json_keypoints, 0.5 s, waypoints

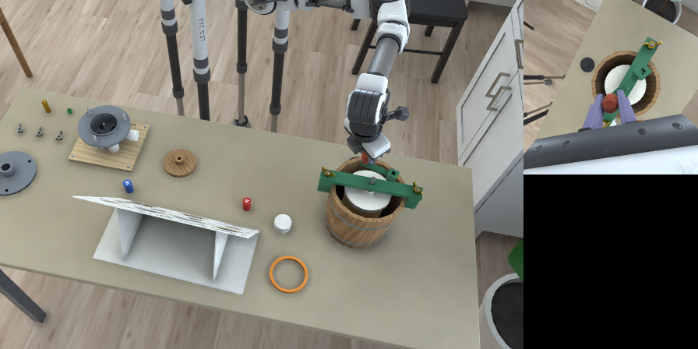R 788 -27 301, 0 31 -95, 100 1 0, 24. Base. Camera 1238 -642 1278, -45 31 -84, 51 86 4
{"arm": {"points": [788.1, -63.6, 415.3, 765.9, -27.0, 301.1, 809.8, -26.4, 301.2]}, "base": [0.0, 0.0, 0.000]}

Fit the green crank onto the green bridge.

{"arm": {"points": [794.3, -129.4, 409.7, 766.7, -99.3, 295.6, 799.2, -88.7, 295.6]}, "base": [0.0, 0.1, 0.000]}
